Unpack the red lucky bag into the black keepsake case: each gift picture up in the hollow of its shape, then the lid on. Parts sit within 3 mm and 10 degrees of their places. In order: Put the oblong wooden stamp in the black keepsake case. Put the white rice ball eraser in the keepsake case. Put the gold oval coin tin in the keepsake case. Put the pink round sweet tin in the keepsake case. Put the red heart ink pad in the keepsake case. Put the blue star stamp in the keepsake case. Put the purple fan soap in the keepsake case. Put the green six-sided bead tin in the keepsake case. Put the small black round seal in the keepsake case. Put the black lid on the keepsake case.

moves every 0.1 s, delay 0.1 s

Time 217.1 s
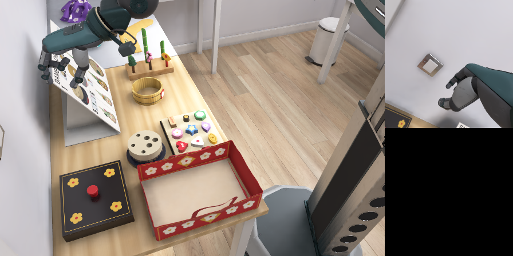C545 R432593377466594494407466484018t515524625i515570626m507544574e536491399

R501501500
hold
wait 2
R500501500
R500504500e500504500
R500508500e500509500
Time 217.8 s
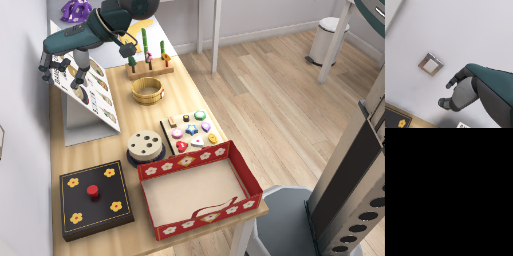C545 R432594377466594494408465484018t515524625i515570626m507544574e536491399

R500512500e500513500
R500516500e500517500
R500520500e500521500
R500524500e499524500
R500528500e498526500
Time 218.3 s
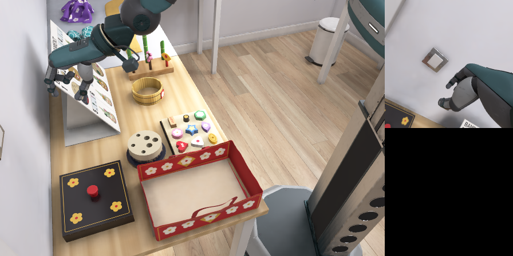C545 R432603377466594494408465484018t515524625i515570626m507544574e536499399

R500525500e499524500
R500522500e500522500
R500520500e500521500
R500521500e500521500
R500520500e500521500
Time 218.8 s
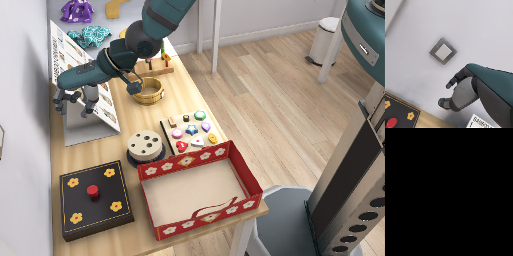C545 R432616377466594494408465484018t515524625i515570626m507544574e536511398

R500521500e500521500
R500520500e500520500
R500519501e500520500
R500520501e500521500
R500523500e500522500
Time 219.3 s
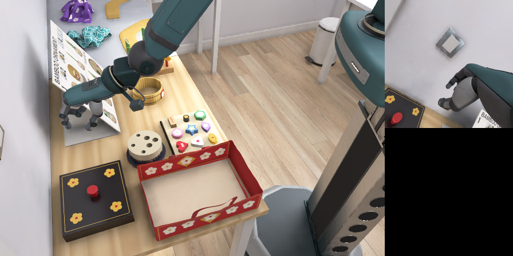C545 R432627377466594494408465484018t515524625i515570626m507544574e536522399

R500522500e500521500
R500520500e500520500
R500518500e501519500
R500520500e501520500
R500521500e500521500
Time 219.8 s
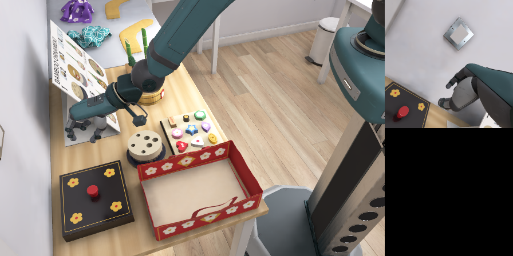C545 R432638377466594494408465484018t515524625i515570626m507544574e536534399

R500521500e500521500
R500521500e500521500
R500520500e500520500
R500519500e500519500
R500519500e500519500
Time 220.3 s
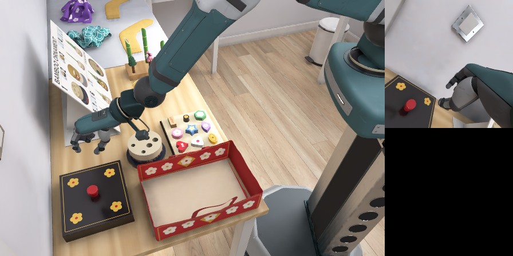C545 R432649377466594494408465484018t515524625i515570626m507544574e536545399

R500519500e500519500
R500519500e500519500
R500519500e500519500
R500518500e501518500
R500515500e502517500
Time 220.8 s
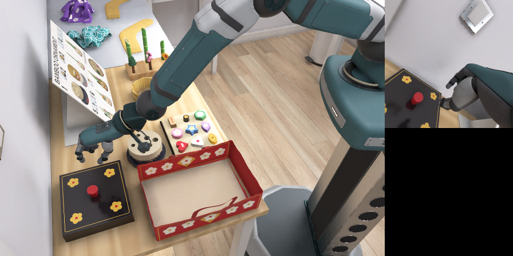C545 R432660377466594494408465484018t515524625i515570626m507544574e536557399

R500511500e502513500
R501506500e501507500
hold
hold
hold
hold
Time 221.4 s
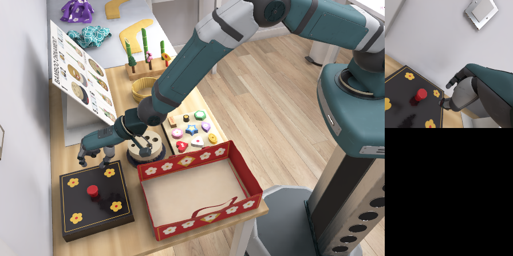C545 R432663377466594494408465484018t515524625i515570626m507544574e536561399

hold
R498493493502498499500t501495500i500505500
R496488484505495496500
R494495478507493492500t500496500
R493509476508492489500
R493522482508493486500
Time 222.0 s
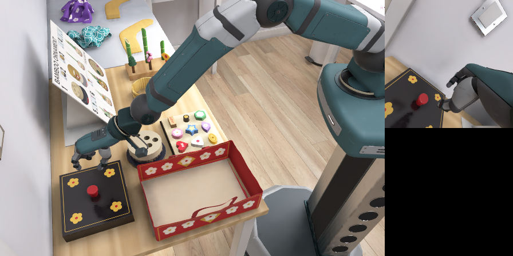C545 R431661371472596498407472476024t515520625i515574626m506544574e537561396

R495527489507495485500
R498524495505497486500
R500518499503499490500
R500509500501500495500
R500503500
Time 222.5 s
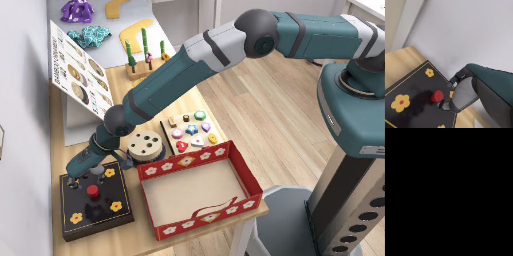C545 R430673366497600508406499467025t515519625i515575626m506544574e532577393

R500500500500500500500
hold
R500501500
R500508500
R501516500
R501519500
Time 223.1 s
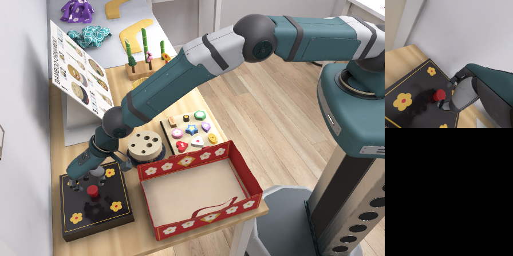C545 R430675366497600508406500467025t515519625i515575626m506544574e532578393

R500516500
R500510500
hold
hold
Rt500507500i500494500
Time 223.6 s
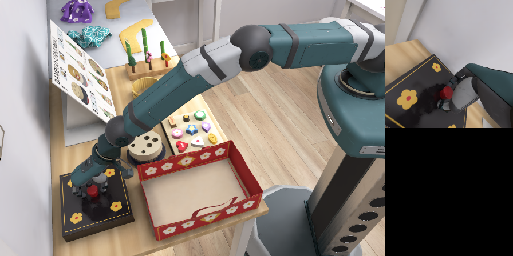C545 R430681366497600508406500467025t515519625i515575626m506544574e531583393

hold
Ri500493500
Rt500505500i500493500
Rt500505500i500493500
Rt500505500i500493500
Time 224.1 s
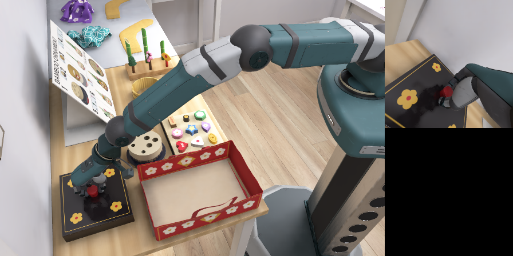C545 R430681366497600508406500467013t515527625i515566626m506544574e531583393

Rt500501499i500497499
Rt500505498i501493498m500500499
Rt501510497i502489496m500500497
Rt501513496i502488496
Rt501512497m500500497
Rm500500497
Rm500500497
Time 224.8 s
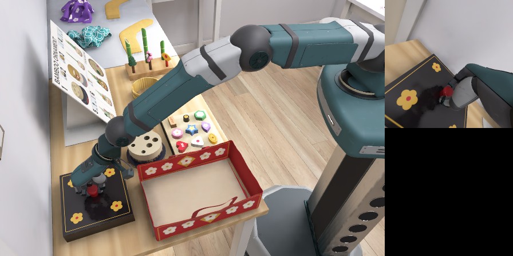C545 R430681366497600508406500467009t515529624i516562625m507544571e531583393

Rm500500497
hold
Rm500500497
hold
R500499500
R500498500m500500497
hold
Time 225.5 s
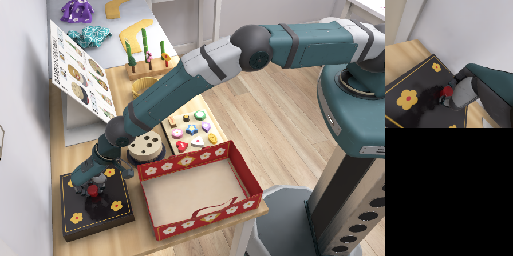C545 R430681366497600508406500467009t515529624i516562625m507544566e531583393

hold
hold
R500488500501499500500
R501476501501498501500
R502463501503494504500
